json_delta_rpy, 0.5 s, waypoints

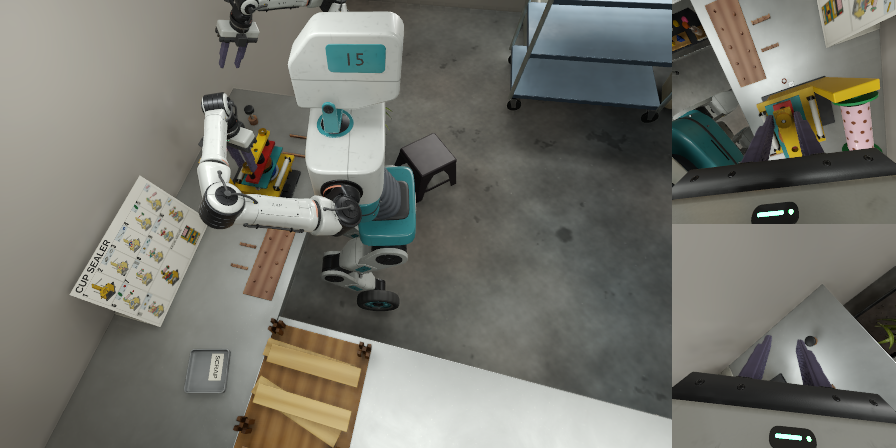R 484 -382 311, 50 -1 -86, -75 -49 -44, 46. L 367 20 255, 0 0 -100, 93 -37 0, 37. Base. Camera -50 710 1209, 11 -45 -89, -99 -6 -9

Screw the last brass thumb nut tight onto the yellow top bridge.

{"right": {"position": {"x": -0.2, "y": -0.1, "z": -0.2}}, "left": {"position": {"x": 0.0, "y": -0.1, "z": -0.1}, "rotation": {"roll": 0.2, "pitch": 0.2, "yaw": 0.0}, "grip": 0.00}, "base": {"forward": -0.1, "left": 0.0, "turn_left": 0.0}}
